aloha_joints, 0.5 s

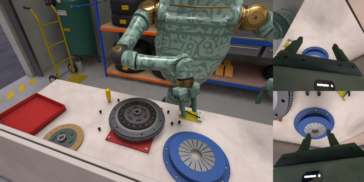R joints 69 16 -89 110 73 -91 75, 393 55 160, 29 30 -91, -73 68 -1, 52. L joints 21 67 -19 128 118 -128 28, 337 354 209, 0 0 -100, 87 49 0, 102. Torso joints 401. Base. Camera 925 -1 642, -75 -27 -60, -33 94 -1
[0.367, 1.172, -0.334, 2.231, 2.054, -2.237, 0.488, 0.92, 1.197, 0.274, -1.555, 1.922, 1.279, -1.589, 1.316, 0.48, 0.401, 0.000, 0.000, 0.000]

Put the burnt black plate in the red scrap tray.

[0.366, 1.173, -0.333, 2.231, 2.053, -2.237, 0.487, 0.92, 1.198, 0.272, -1.555, 1.920, 1.280, -1.590, 1.317, 0.48, 0.401, 0.002, -0.119, 0.002]
